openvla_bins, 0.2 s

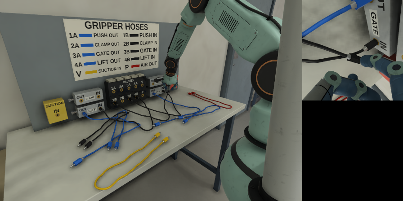R 119 -76 1066, 2 58 81, 24 -79 56, 33, tips 0 28 102, 20 11 146, -20 12 147. Base. Camera 413, -1 -93 -37

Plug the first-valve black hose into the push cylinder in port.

128 140 138 130 139 135 60 128 128 128 128 128 128 128 128 128 128 128 128
